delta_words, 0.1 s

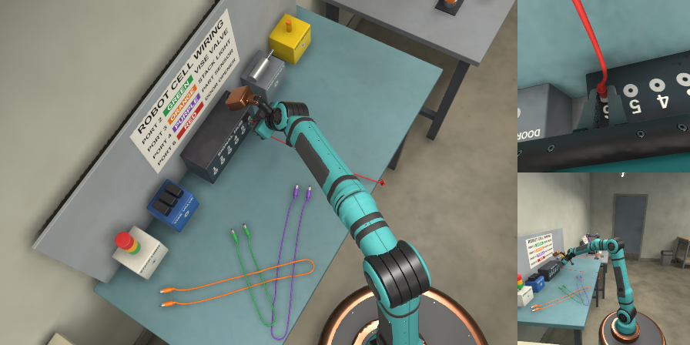R -164 1501 769, -53 78 34, -53 0 -84, 12. Camera 2381, -10 92 37, 99 10 0

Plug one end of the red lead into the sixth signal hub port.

R left 2 tipaway 1 tipleft 1 close 12
